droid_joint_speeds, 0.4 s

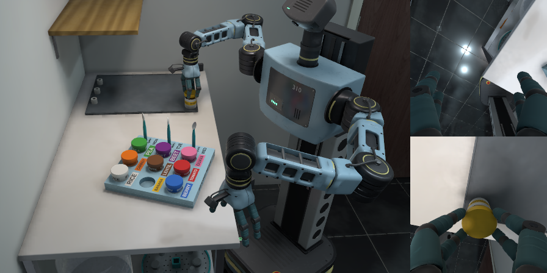R joints 83 137 -80 140 -83 89 -69, 197 -452 900, -1 0 -100, -29 -96 0, 38, tips 18 -26 131, 19 29 130, -19 29 131, -19 -26 131. L joints 88 44 -74 84 -93 104 -50, 532 237 949, 0 0 -100, 0 -100 0, 112, tips 19 66 131, 19 -66 131, -19 -66 131, -19 66 131. Torso joints 608. Base. Camera 988 715 1676, -49 -65 -58, -81 59 2

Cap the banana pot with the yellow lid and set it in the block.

[-0.06, -0.01, -0.17, 0.00, -0.13, -0.17, 0.01, 0.79, 0.000, 0.000, 0.000, 0.000, 0.000, 0.000, 0.000, 0.000, 0.000, 0.000, 0.000, 0.000, 0.00, 0.00, 0.00, 0.00, 0.00, 0.00, 0.00, 0.00, 0.000, 0.000, 0.000, 0.000, 0.000, 0.000, 0.000, 0.000, 0.000, 0.000, 0.000, 0.000, 0.000, 0.000, 0.000, 0.000]
